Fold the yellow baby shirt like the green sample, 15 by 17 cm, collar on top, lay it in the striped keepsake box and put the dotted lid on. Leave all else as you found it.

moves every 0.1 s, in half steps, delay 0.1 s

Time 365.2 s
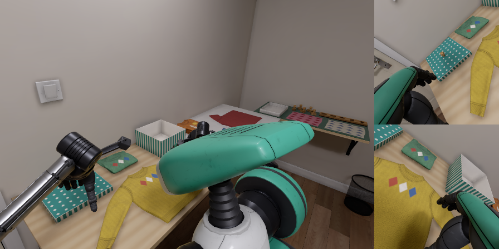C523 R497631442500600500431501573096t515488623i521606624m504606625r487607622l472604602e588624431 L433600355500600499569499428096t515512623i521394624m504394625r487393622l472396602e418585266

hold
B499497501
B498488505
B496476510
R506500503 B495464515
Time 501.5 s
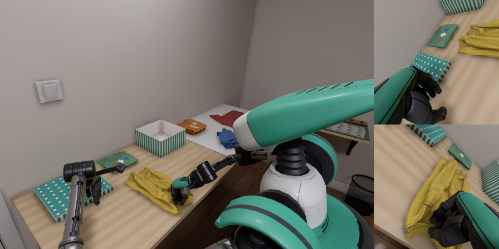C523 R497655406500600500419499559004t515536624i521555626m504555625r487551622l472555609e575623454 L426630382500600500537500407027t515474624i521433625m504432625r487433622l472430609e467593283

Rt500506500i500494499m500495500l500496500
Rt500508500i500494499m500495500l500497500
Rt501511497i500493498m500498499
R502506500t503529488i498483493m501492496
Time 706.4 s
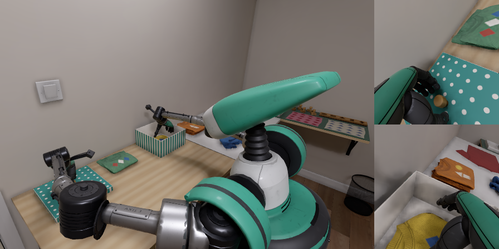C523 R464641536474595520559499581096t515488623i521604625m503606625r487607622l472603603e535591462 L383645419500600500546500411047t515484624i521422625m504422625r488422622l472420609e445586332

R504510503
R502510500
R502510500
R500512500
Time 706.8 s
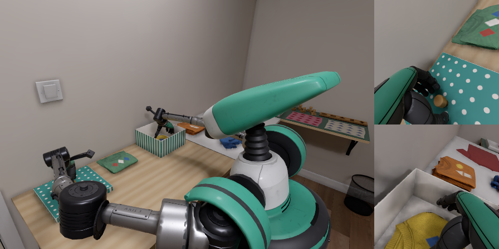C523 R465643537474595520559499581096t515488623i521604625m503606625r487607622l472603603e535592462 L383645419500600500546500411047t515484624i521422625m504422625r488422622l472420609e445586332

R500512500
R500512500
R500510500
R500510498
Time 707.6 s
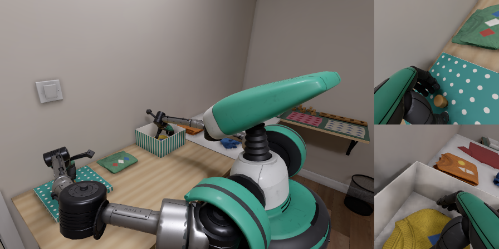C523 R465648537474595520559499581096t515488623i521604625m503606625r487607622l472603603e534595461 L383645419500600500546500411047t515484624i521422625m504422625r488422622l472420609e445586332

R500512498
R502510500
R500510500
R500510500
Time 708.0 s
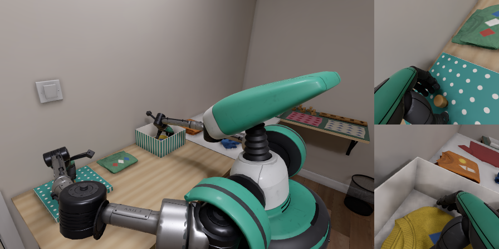C523 R465651537474595520559499581096t515488623i521604625m503606625r487607622l472603603e534596460 L383645419500600500546500411047t515484624i521422625m504422625r488422622l472420609e445586332

R500506500
R500502500
Rt501500500
hold
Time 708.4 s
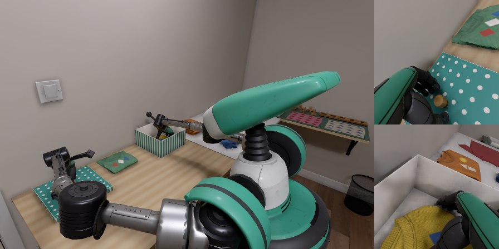C523 R464652537474595520559499581096t515487623i521604625m503606625r487607622l472603603e533597459 L383645419500600500546500411047t515484624i521422625m504422625r488422622l472420609e445586332

R502500500
hold
Rt500501500
hold
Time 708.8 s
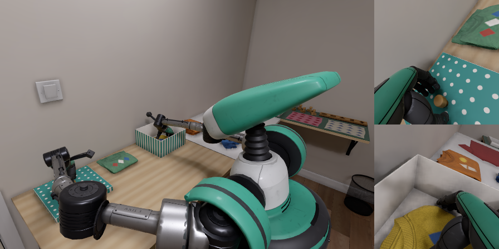C523 R465652537474595520559499581096t515488623i521604625m503606625r487607622l472603603e533597459 L383645419500600500546500411047t515484624i521422625m504422625r488422622l472420609e445586332

hold
R498500498t500504502i500499500m501498500r500499500l500499501 Lt500498500i500501500m500501500r500502500l500501500
R497500495t500513502i500494500m501492500r500493500l500494503 Lt500494500i500505500m500505500r500505500l500505500
R497500493t500518501i500489500m500487500r500488500l500491505 Lr500505500
R497498495t500514500m500487500r500489499 Lt500495500i500505500m500505500r500506500l500505500
R497498495502500500500t500504500i500491500m500489501r500489499l500492503 Lt500496500i500505500m500505500r500506500l500505500
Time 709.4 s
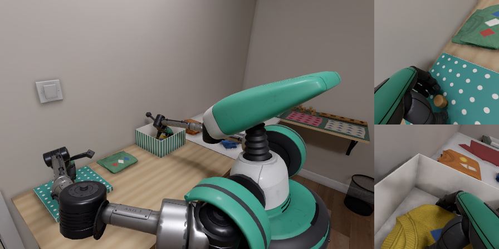C523 R464652536474595520559499581084t515498625i521596626m504598625r487600622l472598606e533597459 L383645419500600500546500411038t515479624i521426625m504426625r488426622l472424609e445586332

R497500493t499503500m500495500r500496500 Lt500496500i500505500m500505500r500506500l500505500
R499500496t500509500i500497500m500499500r500493500l500497501 Lt500496500i500505500m500505500r500506500l500505500
R497500495t500519499i500495500m500499500 Lt500496500i500505500m500505500r500506500l501505500
R495500495t501526497i500490500m500496500r500495500l499501499 Lt500496500i500505500m500505500r500506500l501505500
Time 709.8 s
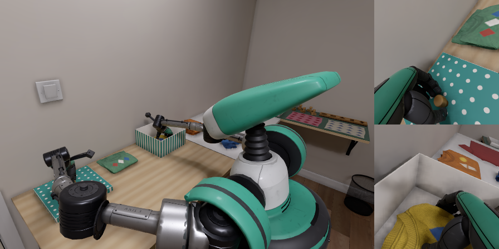C523 R463652535474594521559499581069t515505624i521588626m504589625r487591621l473587610e533597460 L383645419500600500546500411029t515475624i521431625m504431625r488432622l472429609e445586332

R495500493t501518498i500491500m500495500r500496500l499499499 Lt500495500i500505500m500505500r500506500l500505500
R497500493t500508499m500494499r500493500l499495499 Lt500495500i500506500m500505500r500506499l500505500
R499498496i500496500m500493500r500491500l499493499 Lt500495500i500501500m500505500r500506499l500505500
Rt499498501r500492500 Lt500495499i500503499m500502499r500502500l500505500
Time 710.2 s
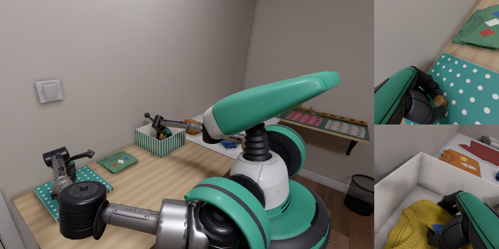C523 R462652534474594520559499581039t516528622i521579626m504584625r487584621l473584611e533597459 L383645419500600500546501411019t515471625i521437626m504437626r488441622l472436609e445586332

Rt500498501i500498500r500494500l500496499 Lt501484495i500508497m500503498
R500500500t500498501m500498500r500495500l500497500 Lt503474490i500514495m501506497
Rm500498500l500497500 Lt503473488i499515494m501508496
Rr500497500 Lt502476491i499515495m501509497r500501500l500502500
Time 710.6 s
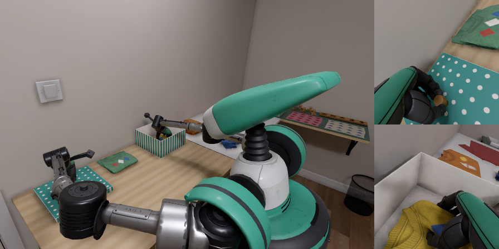C523 R462652534474594520559499581037t515526623i521577626m504579625r487576622l472577609e532597459 L383645419500600500546500411016t515469624i521438625m504438625r488443622l472441609e445586332

Rt500499500l500498500 Lt501482494i499512496m500508497
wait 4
Rt500499501
hold
hold
Ri500499500r500499500l500499500
Rm500499500r500498500
hold
Rt500501500l500499500
hold
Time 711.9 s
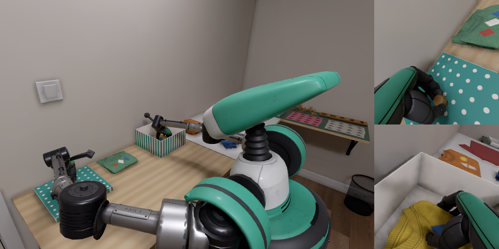C523 R462652534474594520559499581037t515524625i521576626m504576625r488571622l472573609e532597459 L383645419500600500546501411015t515468624i522438625m504438625r488444622l472443609e445586332

Ri500499500l500499500
Rm500499500
Rr500499500l500499500
hold
hold
Rl500499500
hold
hold
Ri500499500
hold
Rt500501500r500499500
hold
Rm500499500
hold
Rl500499500
Rr500499500
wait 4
Ri500499500
hold
Rt500501500
hold
Rl500499500
Rm500499500r500499500
hold
hold
Rt500501500
hold
hold
Rr500499500
Rt500501499l500499500
Li498512496m501509496
Ri500499500
hold
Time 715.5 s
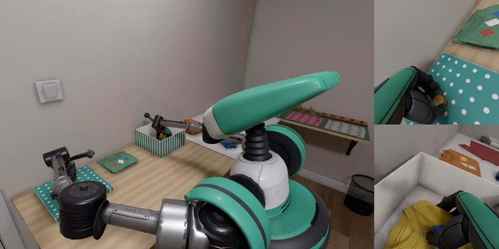C523 R462652534474594520559499581033t515526624i521573626m504574625r488568622l472570609e532597459 L383645419500600500546501411015t515468624i522438625m504438625r488444622l472443609e445586332

hold
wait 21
R502498500
R502498502t500498501i500502500m500502501r500503500l500503500
R503496505t499490501i500507500m500507500r500510500l500510501
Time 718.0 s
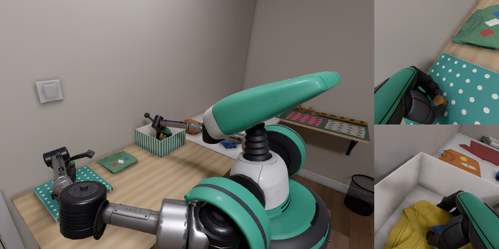C523 R462652534474594520559499581032t515526624i521573626m504574625r488568622l472570609e532597459 L383645419500600500546500411015t515468624i520438625m504438625r488444622l472443609e445586332

R503494505t500484500i500512500m500511500r500516500l501514500
R507492507t500485500m500510500l500514499
R505492505498500500500t500489500r500509500
R505490505t500496500
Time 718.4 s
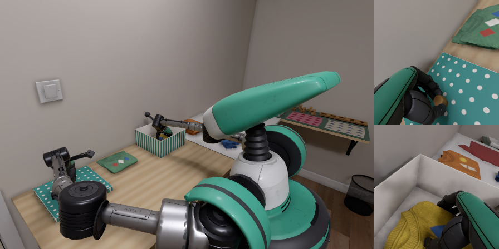C523 R463652535474594520559499581052t515515625i521582626m504582625r488580622l473582610e533597459 L383645419500600500546500411015t515468624i520438625m504438625r488444622l472443609e445586332

R504488503l500501500
R504486503
R502486500
R502482500
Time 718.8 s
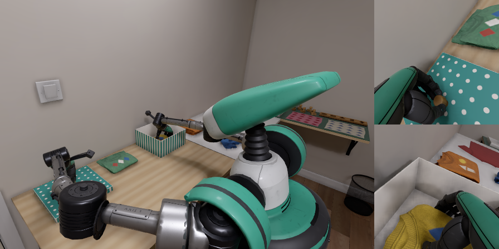C523 R464649536474595520559499581062t515508625i521585626m504586626r487586622l472588609e534596460 L383645419500600500546500411015t515468624i520438625m504438625r488444622l472443609e445586332

R502478500e508482510
R502474500e510480510
R504470501
R502468498
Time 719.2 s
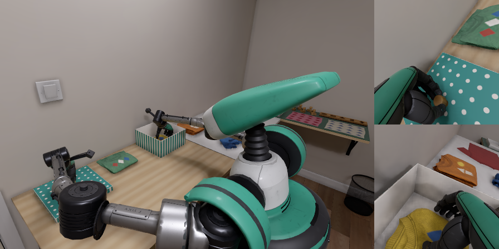C523 R464646536474595520559499581062t515508625i521585626m504586626r487586622l472588609e535593462 L383645419500600500546501411015t515468624i520438625m504438625r488444622l472443609e445586332

R502468498
R502470498
R502468500
R504466499500498500500
